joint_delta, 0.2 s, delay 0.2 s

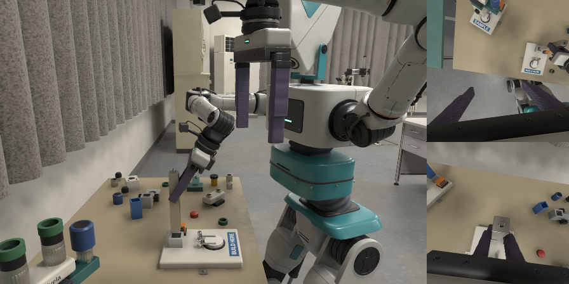R joints 94 6 -96 98 -117 95 109, 502 5 923, 50 -16 -85, -29 -96 0, 28. L joints -17 136 38 89 134 -101 27, 400 331 1180, 0 0 -100, 0 -100 0, 128. Torso joints 325. Base. Camera 641 820 1284, -30 -93 -24, -95 30 0

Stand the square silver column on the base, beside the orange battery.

R493491495495492496506472 L500499500500500500500500 B500500500
